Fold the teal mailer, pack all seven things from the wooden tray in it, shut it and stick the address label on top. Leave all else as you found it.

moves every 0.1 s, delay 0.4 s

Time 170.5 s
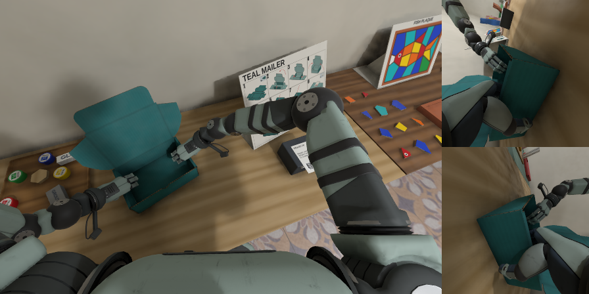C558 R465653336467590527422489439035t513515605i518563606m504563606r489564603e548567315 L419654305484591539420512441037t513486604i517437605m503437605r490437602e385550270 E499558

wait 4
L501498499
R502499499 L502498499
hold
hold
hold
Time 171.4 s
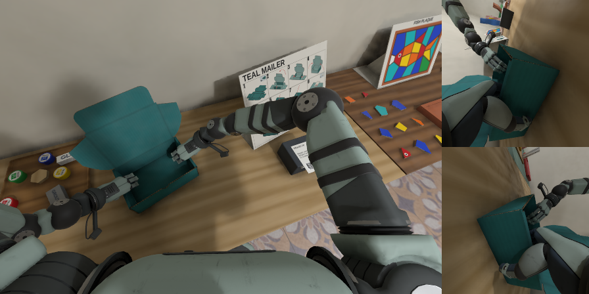C558 R465653336467590527422489439035t513515605i518563606m504563606r489564603e548567315 L419653305484591539420511441035t513484605i517437605m503437605r490436602e385549270 E499558

E508500
E531499
E564497
E596495
R501499499 E618494
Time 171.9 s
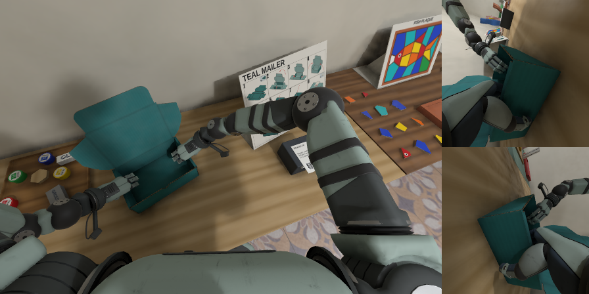C558 R466653336467590527421489440035t513515605i518563606m504563606r489564603e549567314 L420653306485591539419511442035t513484605i517437605m503437605r490436602e385549271 E499558

E623494
E612495
E585496
E550497
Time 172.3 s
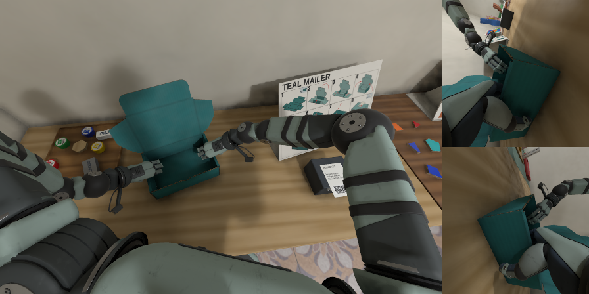C557 R510654341481590538403489477035t513515605i518563606m504563606r489564603e577567287 L455654332502591542403511480035t513484605i517437605m503437605r490436602e410550315 E523557

hold
hold
hold
hold
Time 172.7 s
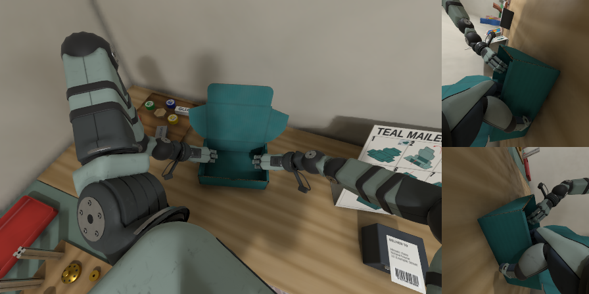C556 R545654331495590542401489511035t513515605i518563606m504563606r489564603e590568258 L490654341516591539402512513035t513484605i517437605m503437605r490436602e442550340 E543556

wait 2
R503486498498501500500t500499500i500501500m499501500r500501500 L501486498498501501500t499502500i500498500m500498500r500498500
R505471497495503500500t500496500i500505500m499505500r500504500 L501472497495501502500t499505500i500496500m500495500r500495500
R504459498491504500500e499471495 L502460498491500503500
R502454497487504502500t499500500i499500500m500500499r501500500e497473496 L500455499487498504500
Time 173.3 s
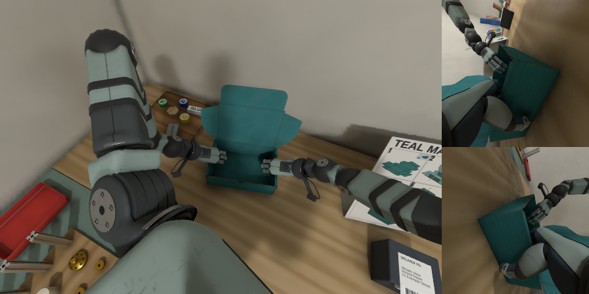C555 R547654330496590542402489513035t513515605i518563606m504563606r489564602e591568256 L493654341517591539402511516035t513484605i517437605m503437605r490436602e445550342 E544556

R509456491488508503500t500498500i500501500m500501500r500502500e503474489 L496460501488497503500
R517464483492513504500t500495500i500505500m500505500r500505500 L493471503492497502500
R524472475496516506500t500491500i500509500m500509500r500509500 L490481504496498501500
R531476469498519506500t500489500i500511500m500510500r500510500 L488488504498498501500
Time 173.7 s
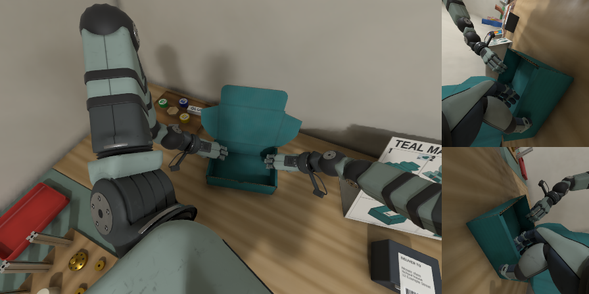C555 R549638329497595530402490520042t513512605i518567606m503567605r489567602e590556254 L494638341513596526401510514044t512489605i517433605m503432605r490432602e456529334 E544556

R534479467499520506500 L487491504499498500500
R533479467500520506500 L486491504499498500500e501496496
R532479466499520506500 L486491504499498500500e508497498
R532479467499520505500 L487491504499498500500e507497498
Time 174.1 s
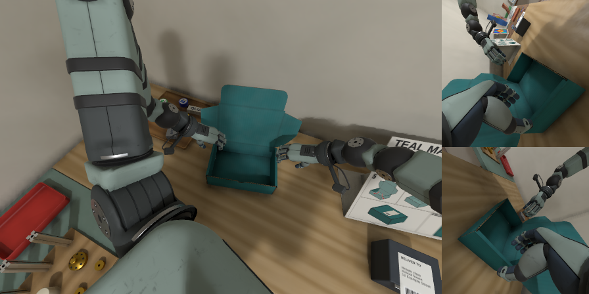C555 R560625319496597523411486544058t512504605i518575606m503575605r489575603e599546239 L489629343510598519401508510044t512489605i517433605m503432605r490432602e458520326 E544556

R533479467499520505500 L486491504499498501500e506498498
R533478466500520506500 L486490505e508498499
R533479466500520506500 L486490504499498500500e504498499
R533479467499520505500 L487491504499498500500
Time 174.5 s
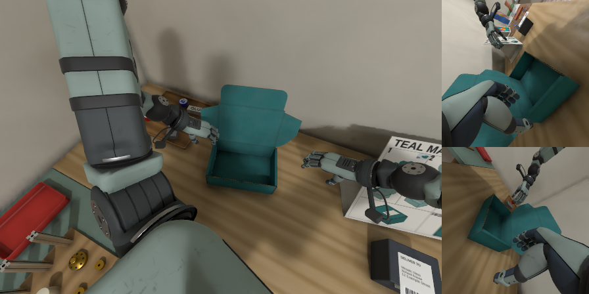C555 R574616305495597524430479569066t513500605i518579606m503578605r489579603e607542216 L483625345510598517401509506044t512489605i517433605m503432605r490432602e459518324 E544556

R532479468499520506500e496507452 L487491505499498500500
R530481470499518505500e495510457 L485493508499498500500t500501500i500498500m500499500r500499500e499500500
R518488481499511503500 L484503522498496501500t500505500i500495500m500496500r500496500e496510511
L484514538496494501500t500506500i500493500m500494500r500494500
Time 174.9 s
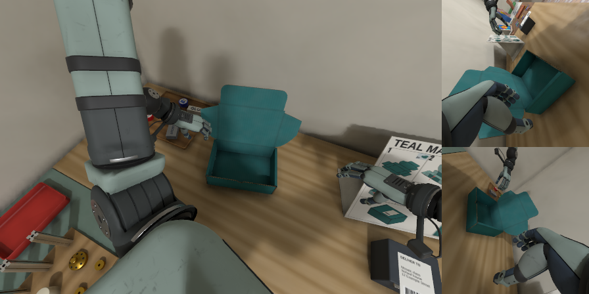C555 R587608293494597525453475585066t512500605i518579606m503578605r489579603e608542192 L478621347508598516400508504044t512489605i517433605m503432605r490432602e460517323 E544556

R500500501 L483520546495492501500
R499500502 L483520547496492501500
L483518545497492502500
L483516543497493502500
